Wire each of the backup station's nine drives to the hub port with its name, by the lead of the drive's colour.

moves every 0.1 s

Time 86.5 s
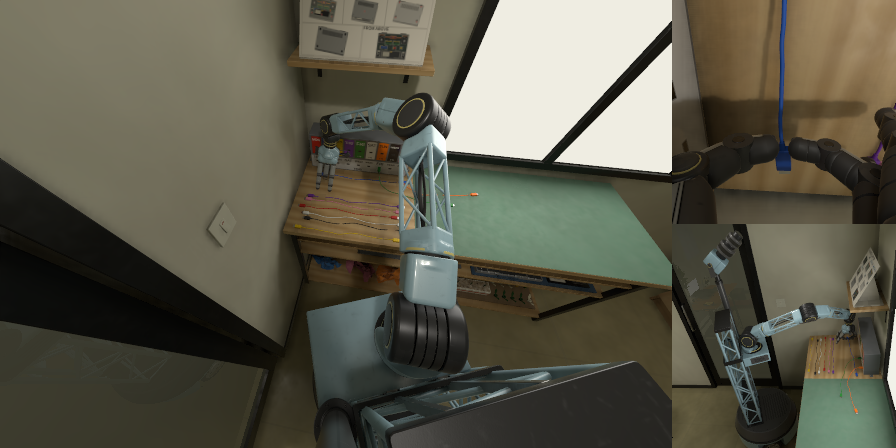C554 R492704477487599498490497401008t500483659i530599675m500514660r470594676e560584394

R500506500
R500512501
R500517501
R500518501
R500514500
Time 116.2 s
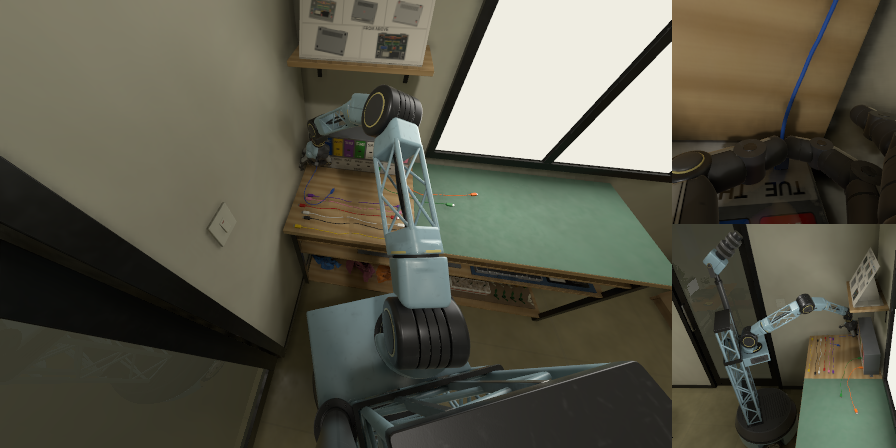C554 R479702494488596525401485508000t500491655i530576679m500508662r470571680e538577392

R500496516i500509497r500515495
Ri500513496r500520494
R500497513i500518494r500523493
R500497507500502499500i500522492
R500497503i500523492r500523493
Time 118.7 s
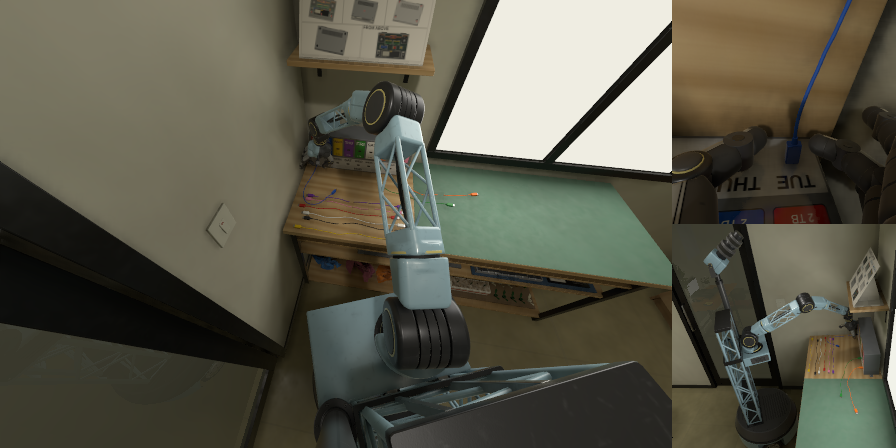C554 R483700492491596525401488510047t500466673i530595675m500536667r470592676e538574390

R517472466494503496500t500493483m500495491
R520478460492504495500t500503487m500492495e511469485
R519488465492504496500t500505493m500490499e510479490
R517493477493503497500t500504497i500507495m500489500
R511497489t500503500m500489500
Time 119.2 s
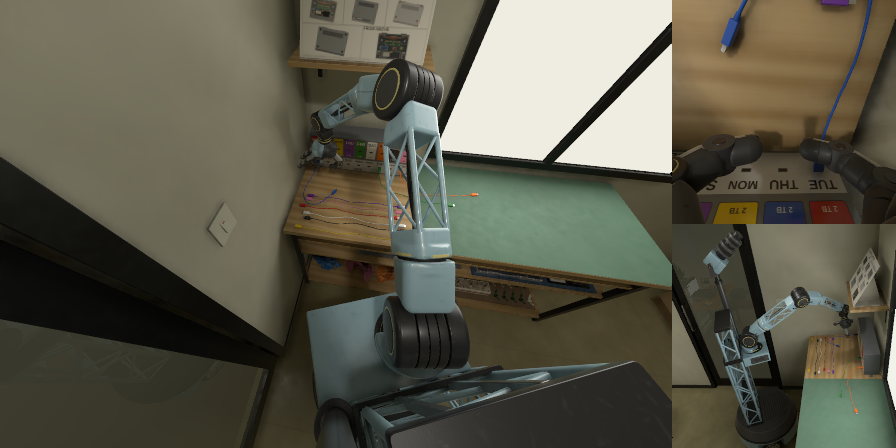C554 R492692477498599515402495518032t500468656i530625656m500523660r470624657e542561384

R506500496t500505502m500495500
R503500499t500507501m500496499
Rt500509501m500498500
Rt500500499
R499500499t500504497i500496503m500491496r500497503
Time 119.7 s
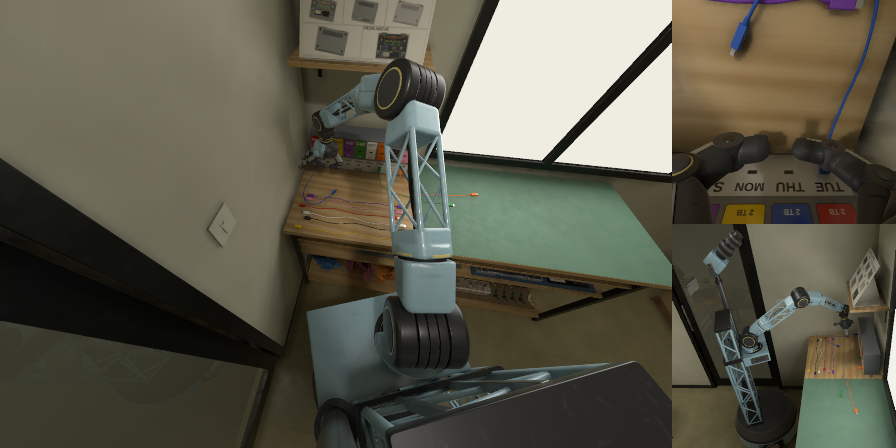C554 R493692477498599514402496518020t500474658i530625657m500518660r470624657e543561383

Rt500510494i500493506m500481489r500493506
R501500498500501500500t500503500i500501499m500501500r500500499
R510500493500506500500t500503502m500507504
R522501485500513500500r500505496
R537502474500521500500
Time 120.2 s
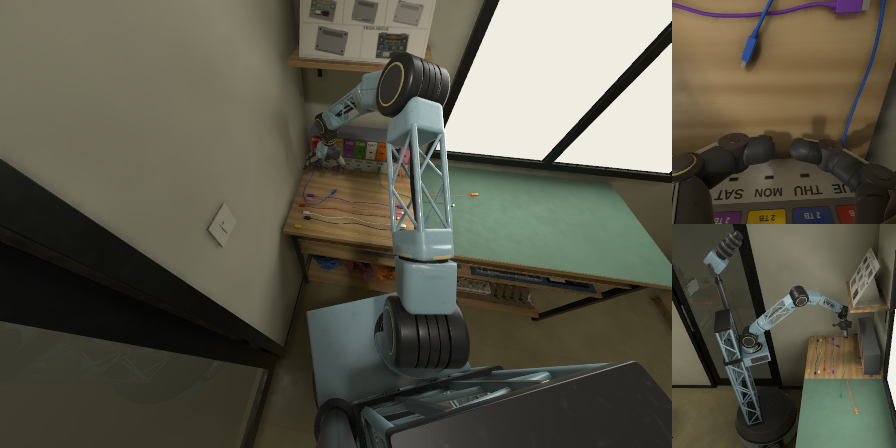C554 R499693473500599514405496529013t500479658i530624657m500516660r470625656e544558381

R548504465500528500500
R554504461500531500500t500501500
R555503461499532500500
R555504461499532500500
R555504461499532500500
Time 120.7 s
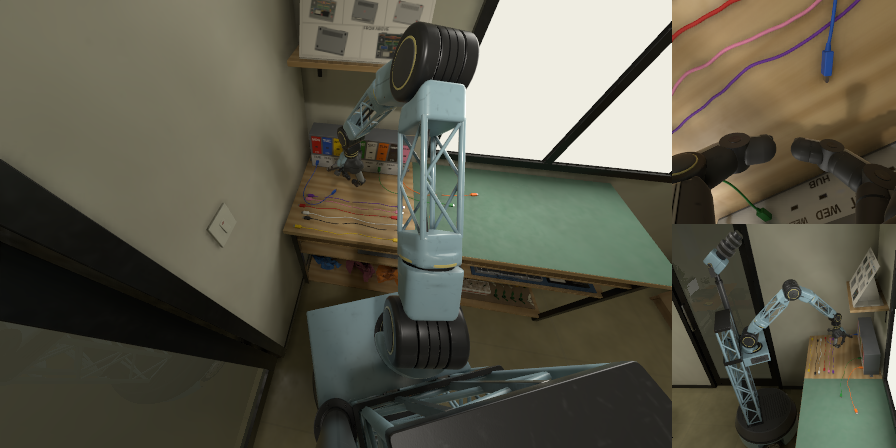C554 R526695453507599512434495575013t500480658i530625657m500517660r470625657e546543370

R554504460499532500500
R555504461499532500500
R555504461499532500500
R555504460499532499500
R555504461499531499500
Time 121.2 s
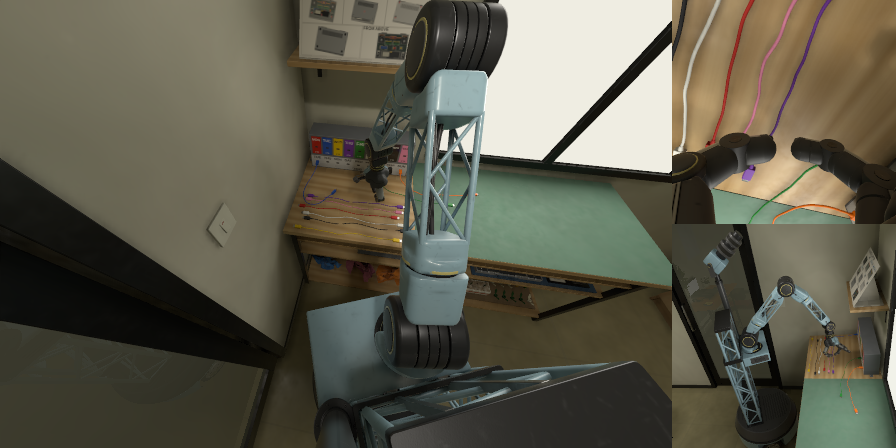C554 R554697432512599506485496599013t500480658i530625657m500517660r470625657e549534362

R552507463499530500500
R543516470499525500500
R530525478499517500500
R514527489499508499500
R505520497
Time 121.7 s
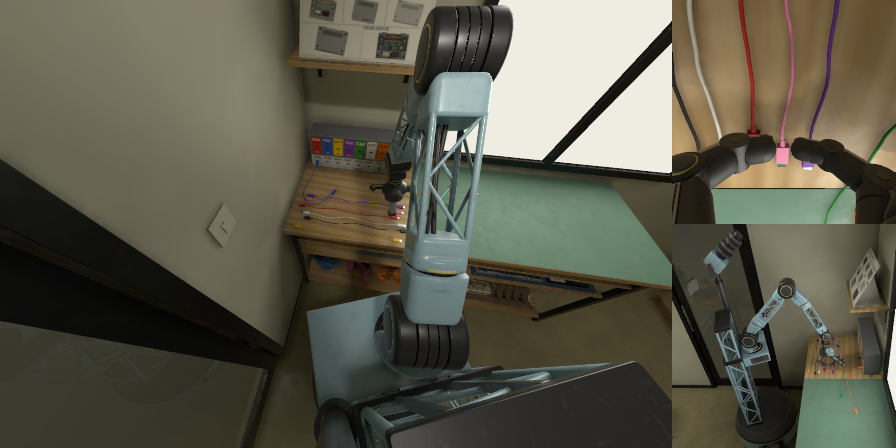C554 R570706420513599501518497598013t500480658i530625657m500517660r470625657e552536363

R500511500
R499504501500500500500
R500500500
hold
R499500500
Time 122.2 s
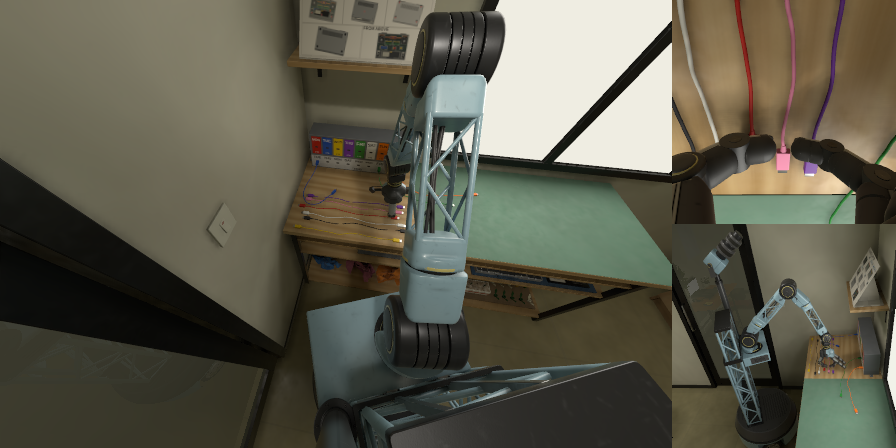C554 R570708420513599501518497598013t500480658i530625657m500517660r470625657e552538365

R497501501
R496502501
R495503502
R495503502500499500500
R495503502
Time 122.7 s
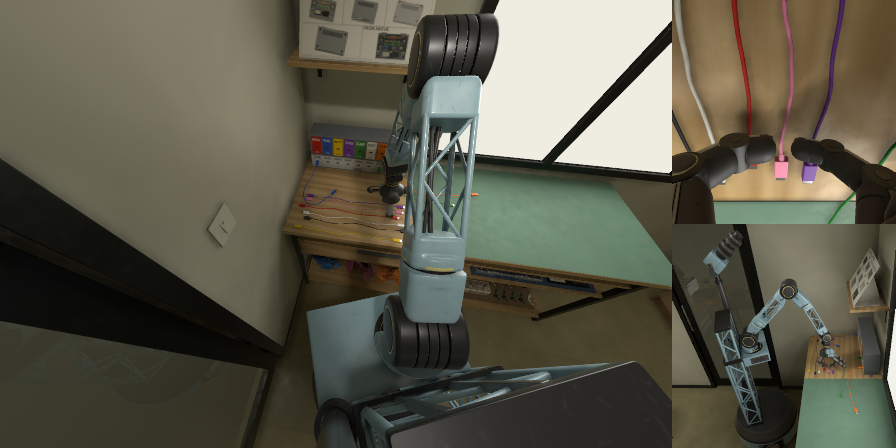C554 R568709421513599501517497599013t500480658i530625657m500517660r470625657e551538366

R495503501
R497503500
R499504500
R500504500
R500504500
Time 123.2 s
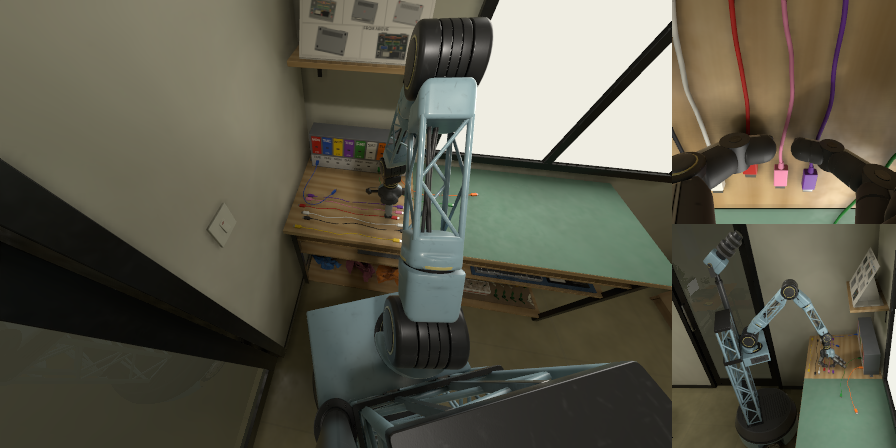C554 R567711421513599501517497599013t500480658i530625657m500517660r470625657e550540367

R500503500
R500503500
R500503500
R500504500
R500500500
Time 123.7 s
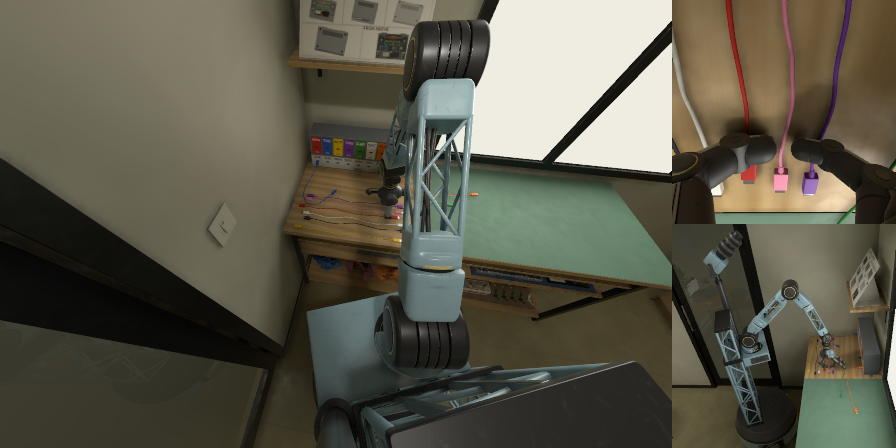C554 R567712422513599501517497599013t500481657i530625657m500517660r470625657e550541368

hold
hold
hold
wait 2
R502500499t500500501
R505500499500500499500
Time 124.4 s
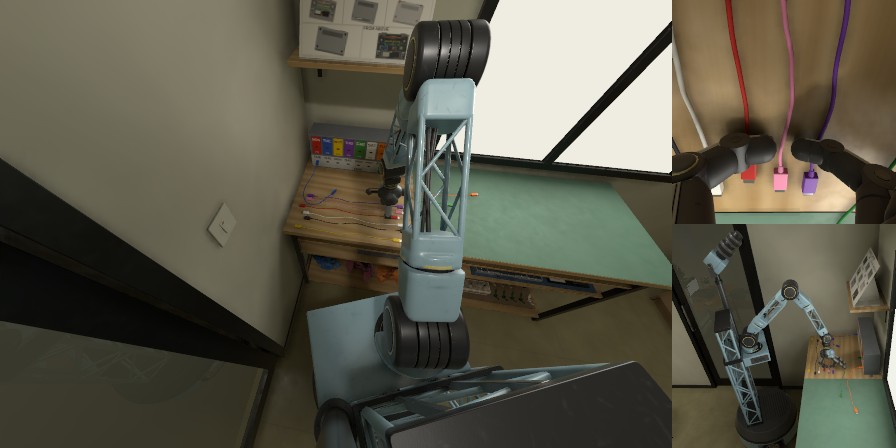C554 R567712421513599501517497599013t500481658i530625657m500517660r470625657e550541368

R509500499
R511500499
R512500498
R511500498t500499500
R508500499
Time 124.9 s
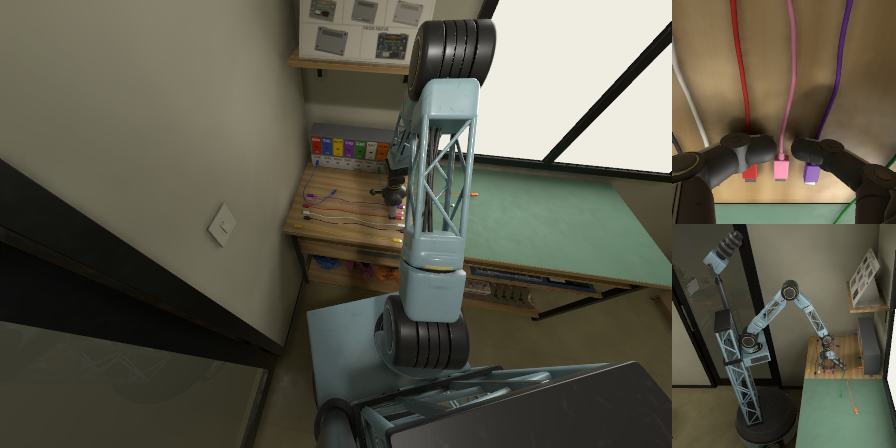C554 R572712421514599501517497599013t500481658i530625657m500517660r470625657e552540368

R505500500
R503500500
R501500500
hold
hold
hold
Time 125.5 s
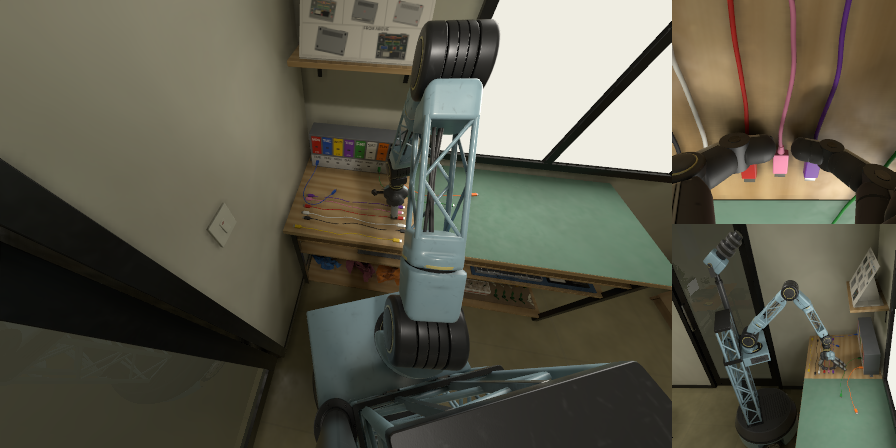C554 R573712421514599501517497599013t500480658i530625657m500517660r470625657e553540368

R500501500
hold
hold
hold
Rt500503500m500497500
Rt500505500m500495500
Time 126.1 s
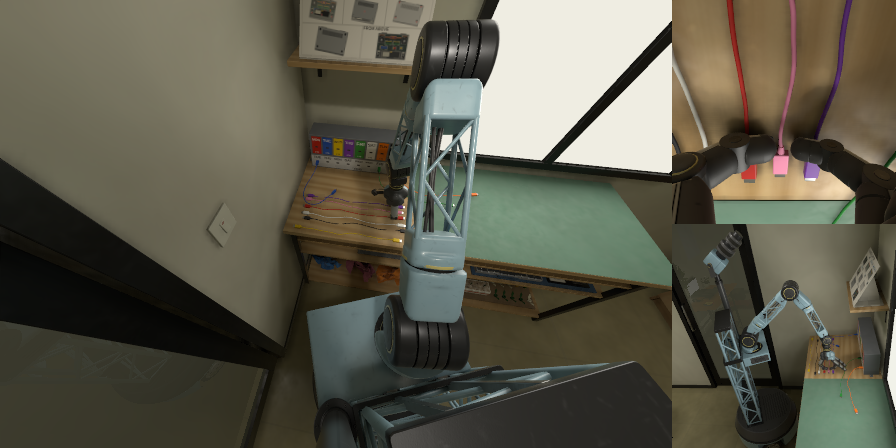C554 R573712421514599501517497599011t500481658i530625657m500516660r470625657e553541368

Rm500495500
Rt500504500m500495500
Rt500504500m500495500
Rm500495500
Rt500504500m500495500
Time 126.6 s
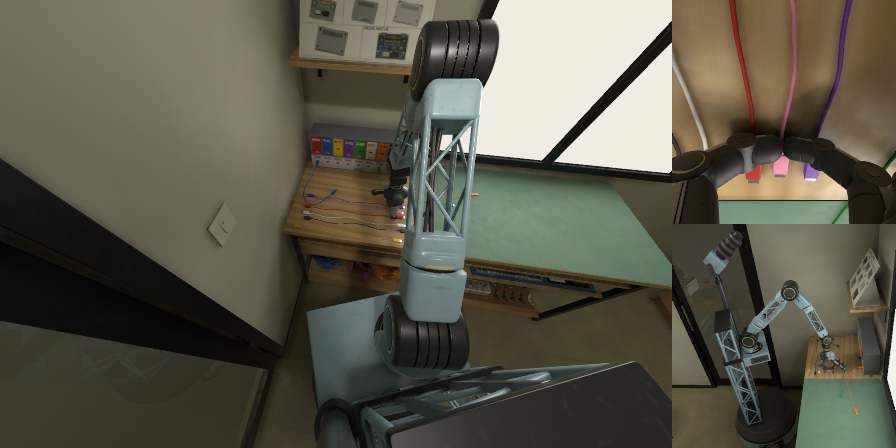C554 R573712421514599501517497599000t500486658i530625657m500509660r470625657e553541368

Rt500504500m500498500
Rt500505500m500500499
Rt500503498i500499501m500494496r500499501
R500500500i500497503m500493496r500498502
R500497500i500495504r500497502
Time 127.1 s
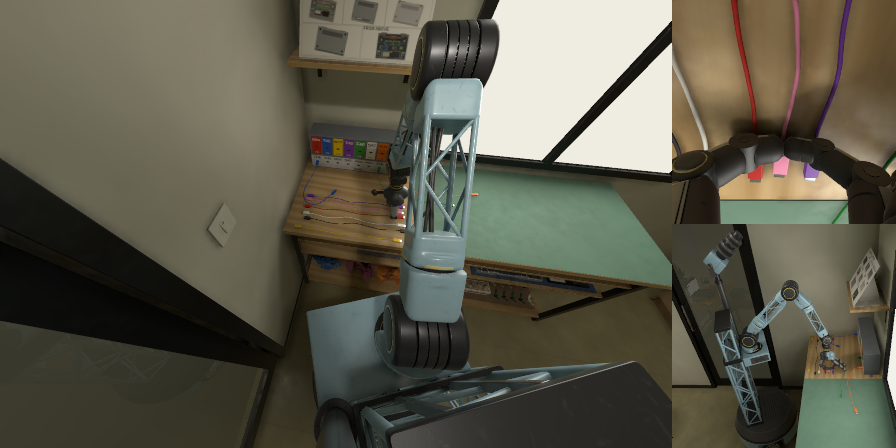C554 R573712421514599501517497599000t500488658i530623658m500508660r470624658e553540368

R500492500t500503498i500494505m500492497r500497502
R500486500i500495504m500492496r500497502
R500482500t500504497i500494505m500491495r500493506
R500481500t500505497i500493505m500491495
R500486500t500506496m500490494r500492506
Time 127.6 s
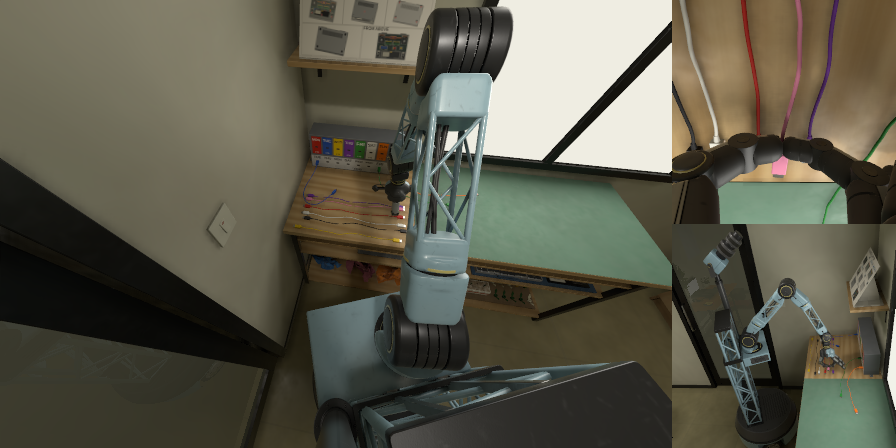C554 R573705421514599501517496599000t500487658i530614666m500507661r470616665e553536363

R500493500i500495503m500489494r500496503
Rt500507496i500495503m500489493r500497502
Ri500495503m500488493r500496502
Rt500508495i500495503m500487492
Ri500515489r500515488
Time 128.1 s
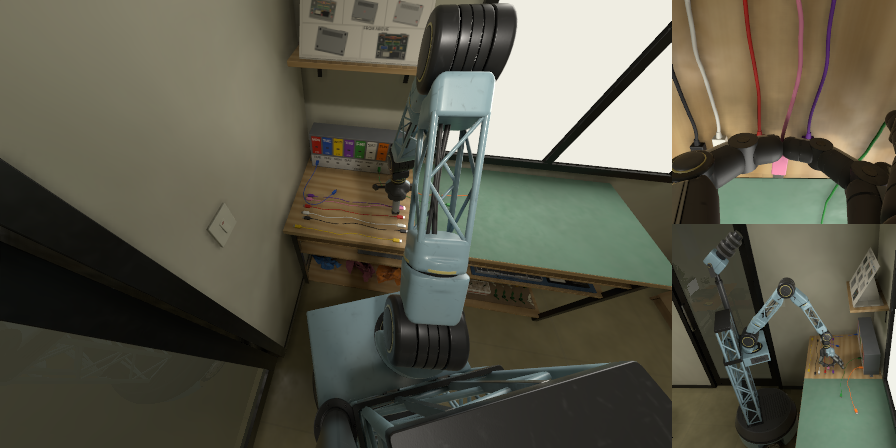C554 R573704421514599501517497599000t500487658i530607670m500507661r470609668e553535362

Rr500516487
Ri500516488r500514489
Ri500508493
hold
hold
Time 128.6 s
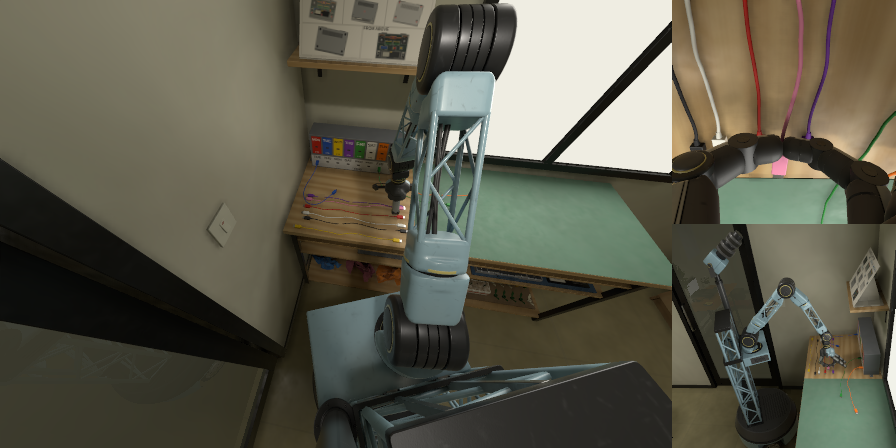C554 R573704421514599501517497599000t500487658i530626655m500507661r470626655e553535362

hold
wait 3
R502491500500497499500
R505480501500493498500
R510462501500487497500
R514448500499482496500
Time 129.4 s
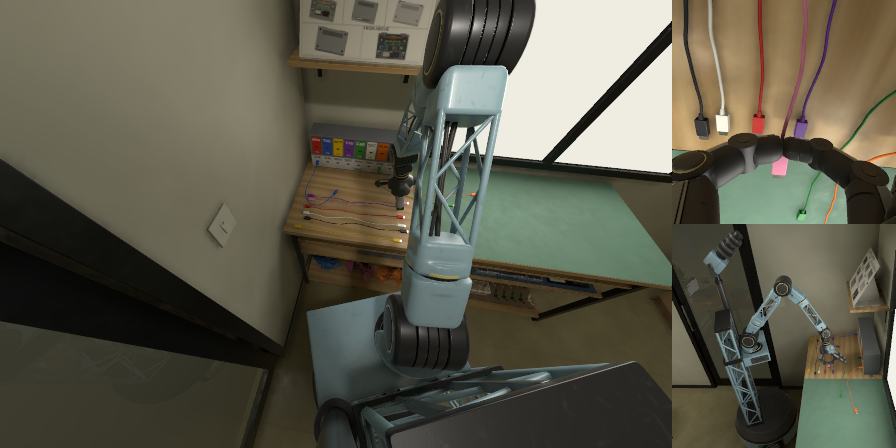C554 R576693421517599503504496600000t500487658i530626655m500507661r470626656e553530357

R518433501499478494500
R519425501500475493500
R520421501500474493500
R521421500500473494500
R522421501501473494500
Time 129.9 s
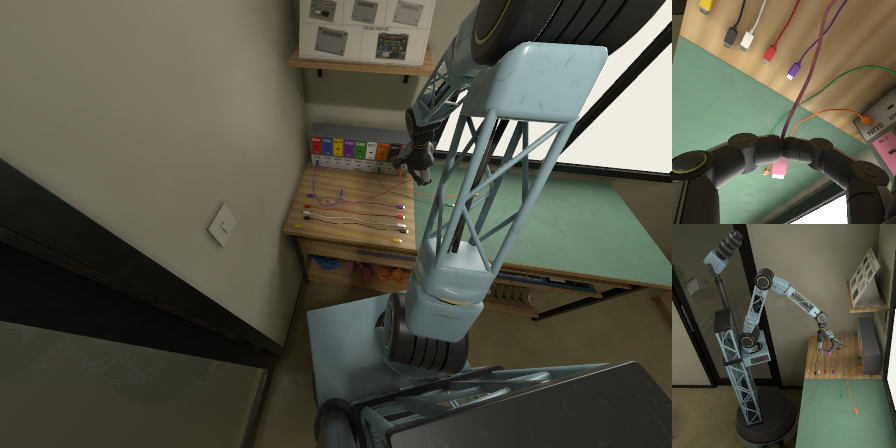C554 R586655422524596513459498591000t500487658i530626655m500507660r470626656e556513330

R522422501501473495500
R520424501501474496500
R519427502500475498500
R519430502500476499500
R519433502499477499500
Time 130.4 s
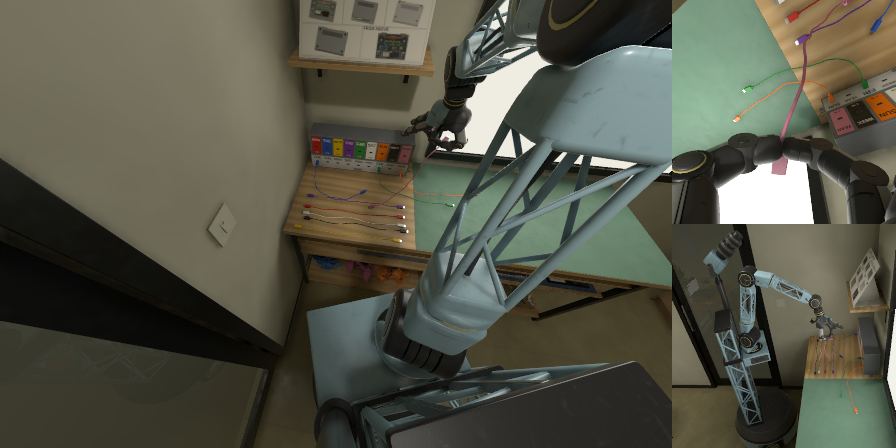C554 R596617423519595525423499564000t500487658i530626655m500507660r470626656e557504305

R517443501499480499500
R515454500499482499500
R514468499500484500500
R514479498500486500500
R515490497500488500500
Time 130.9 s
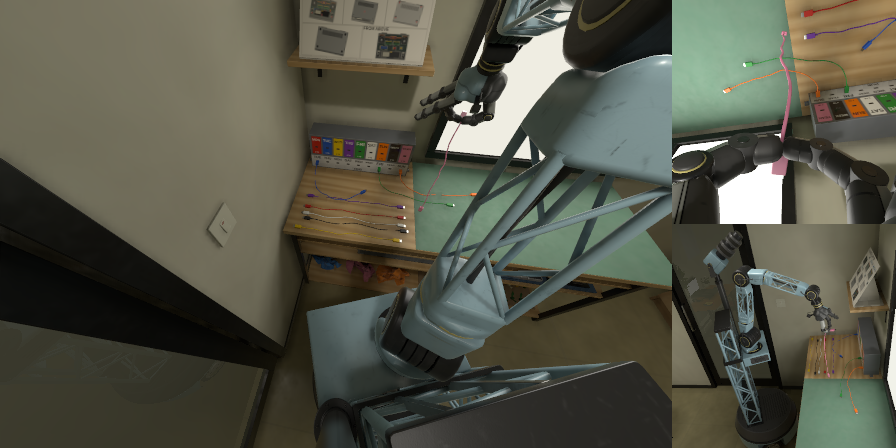C554 R603599422512595529408500539000t500487658i530626655m500507660r470626656e556503297

R516496496500489499500
R518500493500487500500
R520500492500485500500
R524500491500483500500
R527500491500481500500
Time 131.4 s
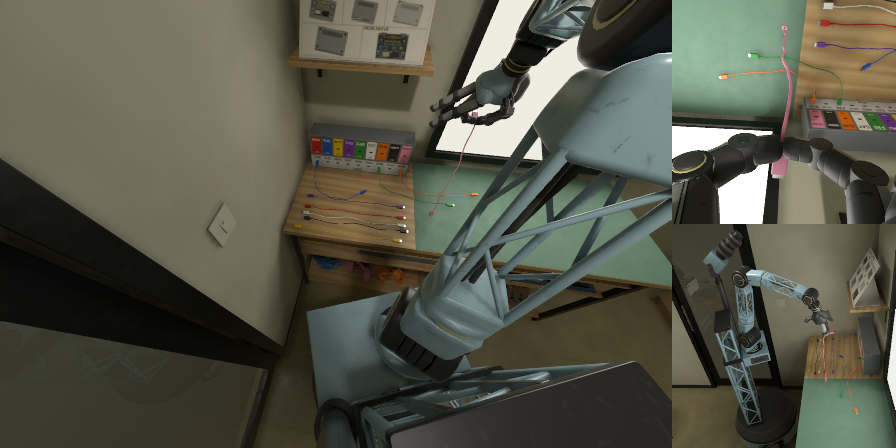C554 R613598418504595531401500513000t500487658i530626655m500507660r470626656e559503297

R528500490500480500500
R528501490500479500500
R525501490500480499500
R524500492500482499500
R520503493499485500500
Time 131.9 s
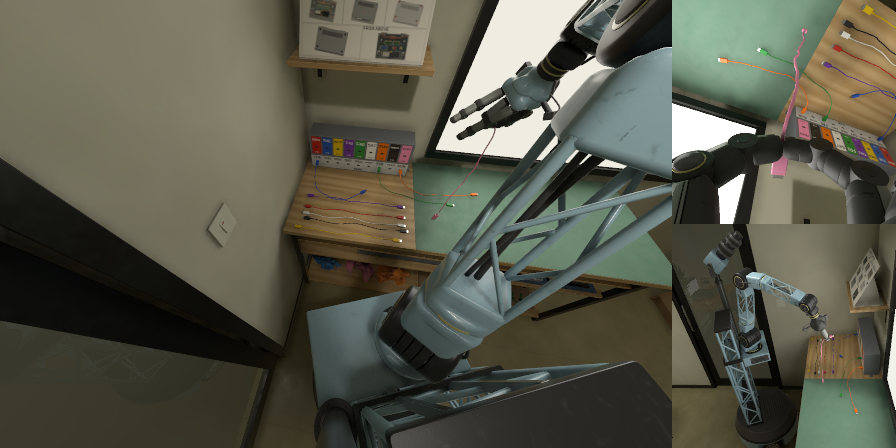C554 R626598414494595531402501479000t500487658i530626655m500507660r470626656e565504300

R518508494499488500500
R514512495500490500500
R511515496500492500500
R508513497500494500500
R505510498500496499500
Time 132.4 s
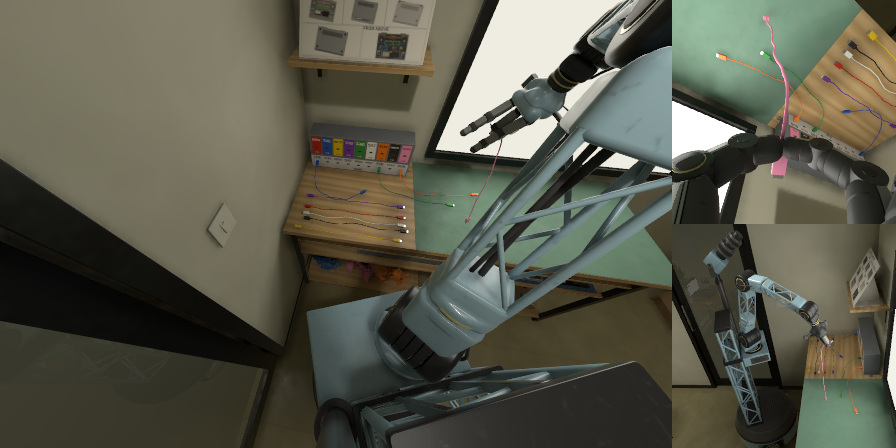C554 R632605411489595529407500464000t500487658i530626655m500507660r470626656e571506303

R502506499
R501504499
R500503500
R500503500
R500507500
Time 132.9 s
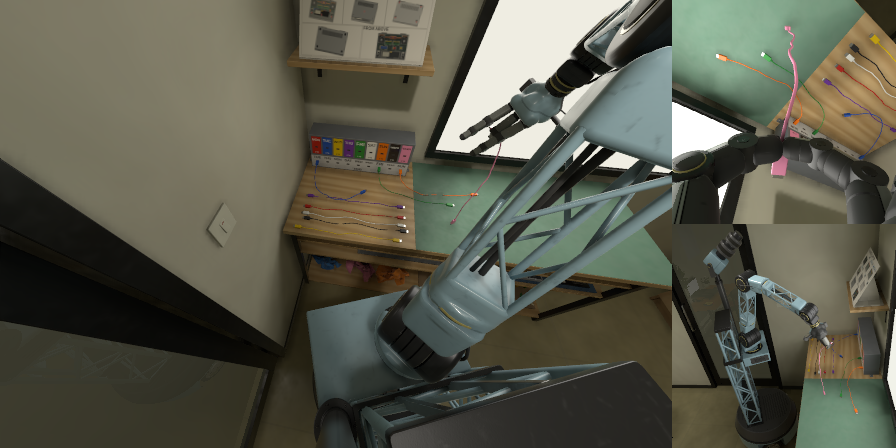C554 R632607411490595529407501463000t500487658i530626655m500507660r470626656e572506304

R500514500
R499526501e510503504
R496537503e512505508
R486547512499503500500
R473551522498506499500
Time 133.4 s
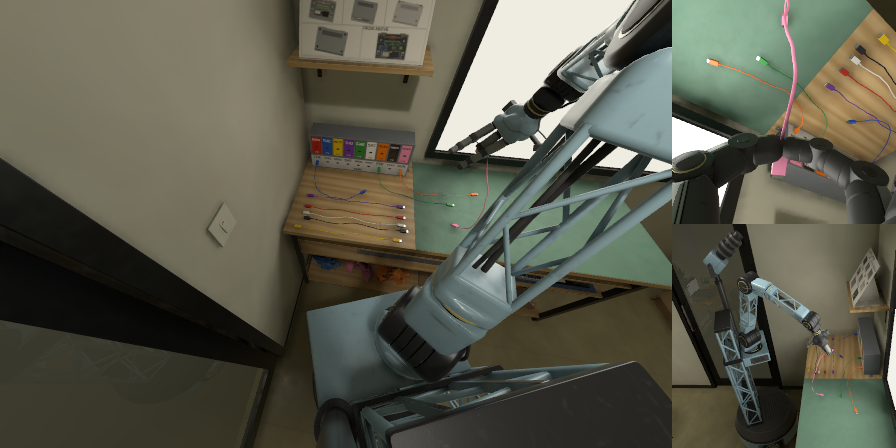C554 R629624414490595528406500466000t500487658i530626655m500507660r470626656e576508307

R462552530497508499500
R459552532497509499500
R459553533497510499500
R459553534498510498500
R458552533498510498500
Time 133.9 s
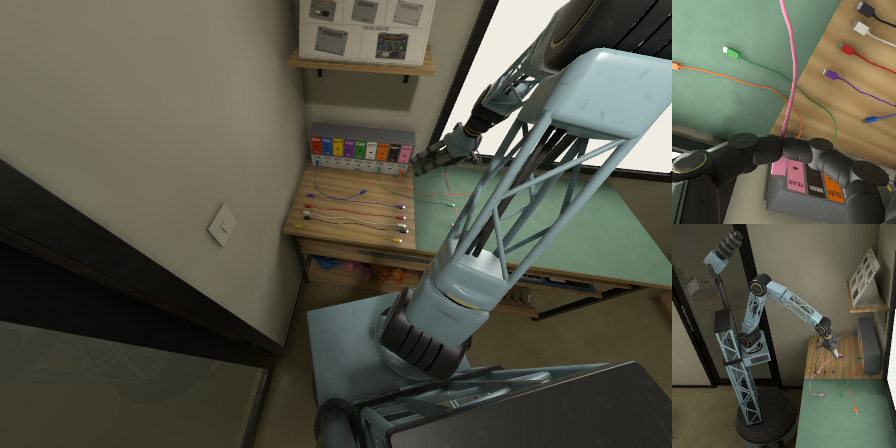C554 R609651431496597524402501482000t500487658i530626655m500507660r470626656e576514325

R458552533497509499500
R458552534497509499500
R459553534497509499500
R459553533498510499500e474531553
R459553533498510500500e471534552
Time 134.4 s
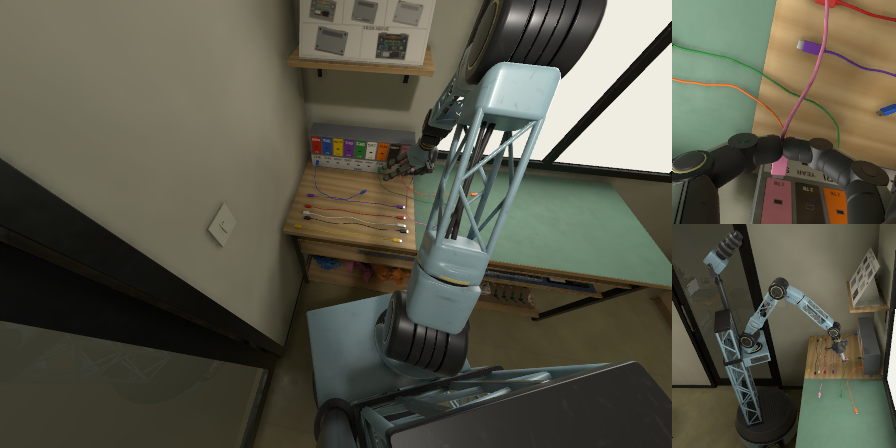C554 R589678447501598519400501498000t500487658i530626655m500507660r470626656e568528351

R460550533498509500500
R463547530497508500500
R468541528498507499500
R475535527499506499500
R486525526
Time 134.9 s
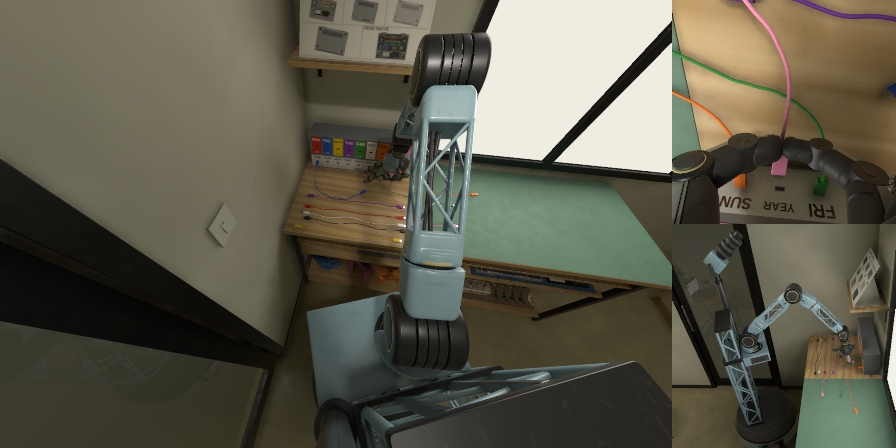C554 R573700462504599514401502511000t500487658i530626655m500507660r470626656e555546372

R496515525500502500500
R502508521
R502504515
R502502507
R501500502
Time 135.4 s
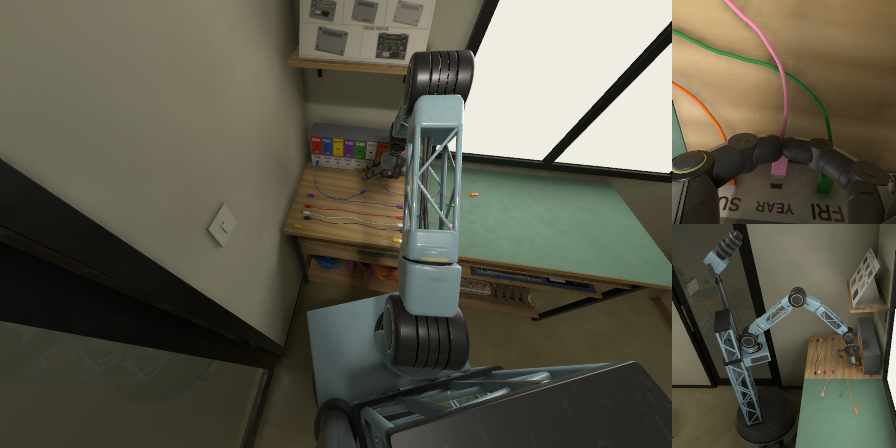C554 R573703470504599513401502512000t500487658i530626655m500507660r470626656e554554379

hold
hold
R501498504500499499500
R502497508500499498500
R501499510
R501502507
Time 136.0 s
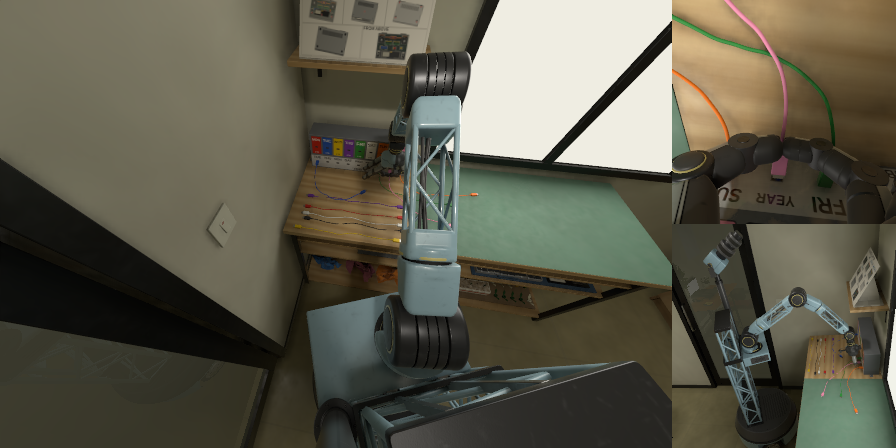C554 R574703472505599513401504511000t500487658i530626655m500507660r470626656e553555379

R501503506
R501502504
R500501503
R501500503
R501500504
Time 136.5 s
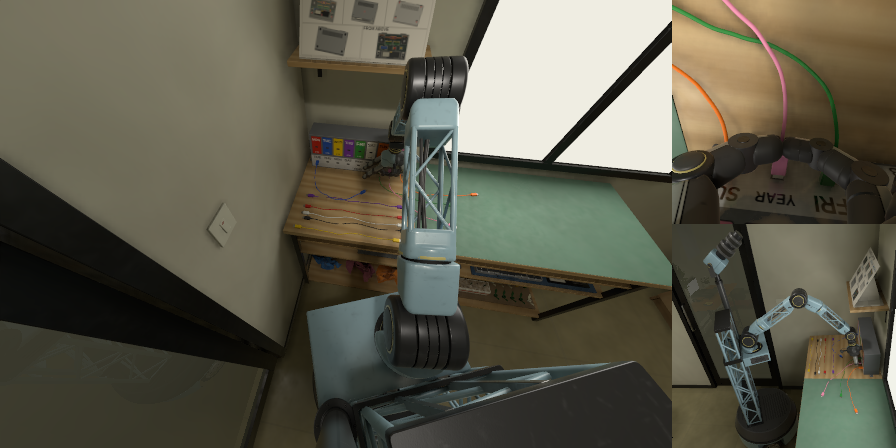C554 R574704474505599513401504512000t500487658i530626655m500507660r470626656e554557381

hold
R500498504
R500497505
R501497505
R501497506
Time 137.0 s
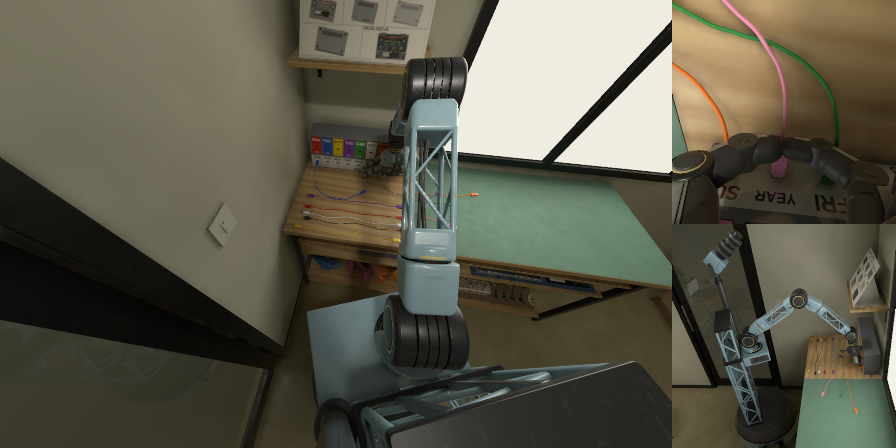C554 R574703475505599513401504512000t500487658i530626655m500507660r470626656e554557381

hold
hold
hold
R501498507
R501498509
R501498511
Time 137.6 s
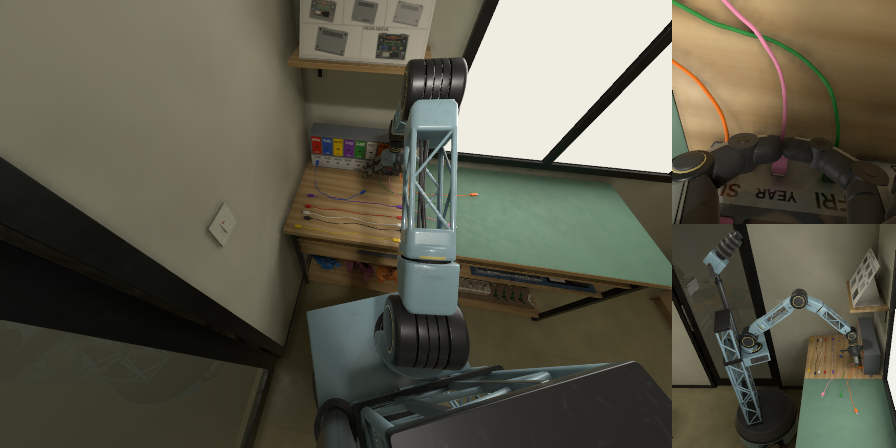C554 R574703476505599513401504512000t500487658i530626655m500507660r470626656e554558382

R502498512501499500500
R502499511
R502498512
hold
hold
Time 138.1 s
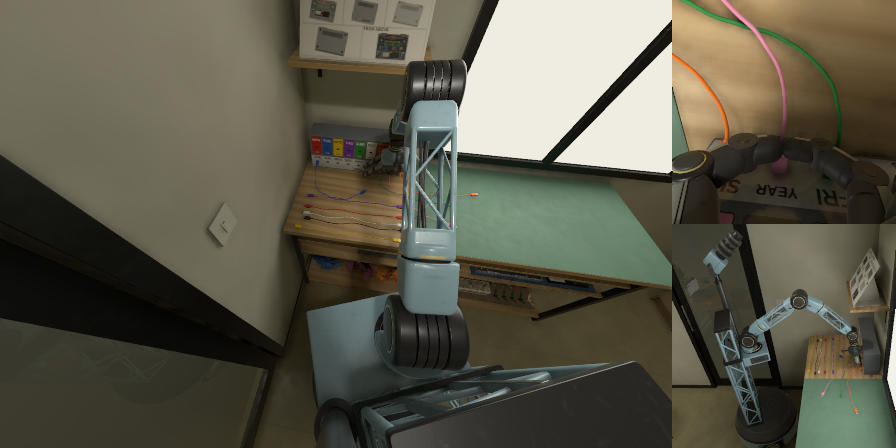C554 R575703477505599513401504511000t500487658i530626655m500508660r470626656e554559383

R500499507
R500500502
R500500502
R500500502
hold
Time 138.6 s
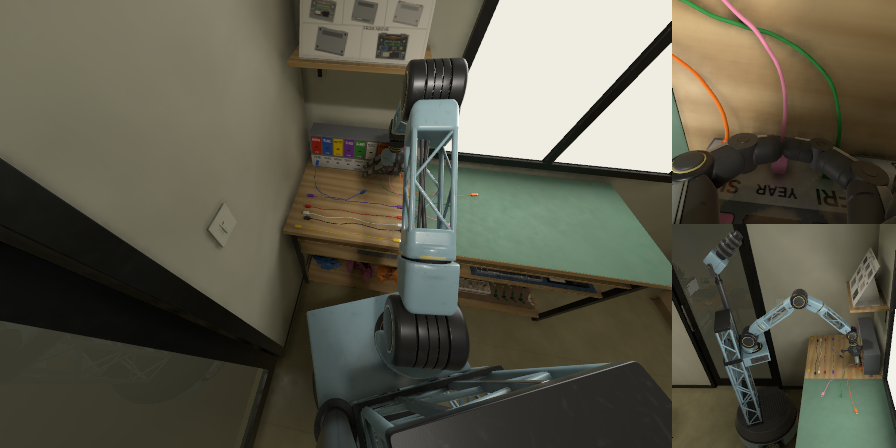C554 R575703476505599514401504511000t500487658i530626655m500507660r470626656e554558381

hold
R500500501t500499500i500498502m500505500r500498501
R499500500t500495499m500510499
Rt500491499m500513499
Rt500491499m500509500r500501500
Rt500496500m500503500
Rm500499501
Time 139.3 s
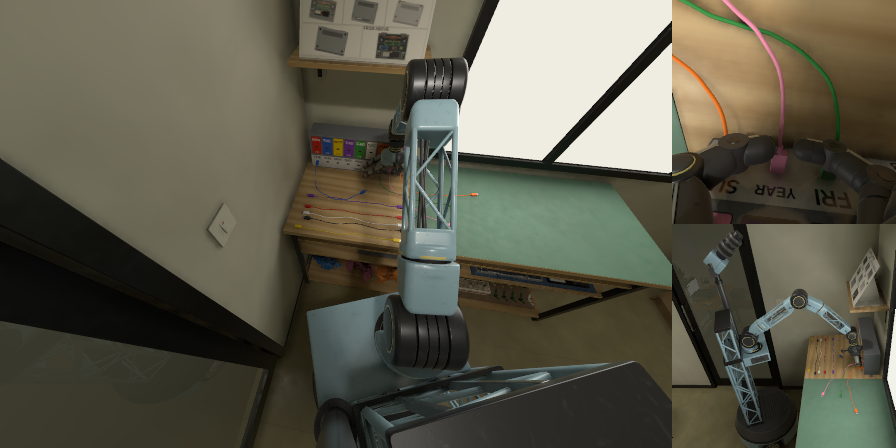C554 R574703476505599514401504511016t500479657i530625657m500519660r470625656e554558381

R500498498t500501501
R499491494
R497483488500501500500
R486480477500507500500e482476484
R472484468500514501500e469473481
